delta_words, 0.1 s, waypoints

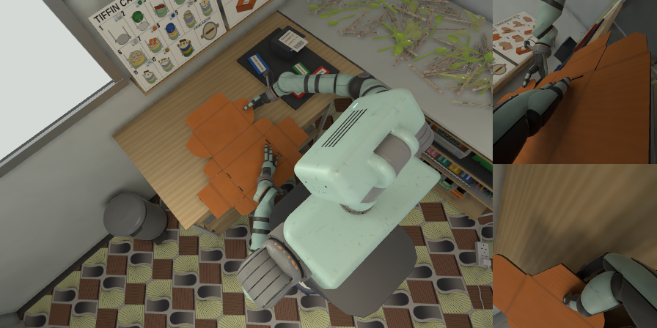R -92 941 605, -84 -6 -53, -23 94 26, 0, tips 12 35 103, 18 47 102, 0 45 106. L 1 1045 368, 0 94 33, -1 33 -94, 30, tips 46 -87 62, 23 -124 76, 3 -136 76. Base. Camera 1764, -8 93 35, 100 9 0

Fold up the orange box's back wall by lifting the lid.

R right 1 up 1 tipaway 0t503516492i500497499m504486493 L down 7 near 1 tipnear 2 close 14t500500500i500503505m501506509 B500500500
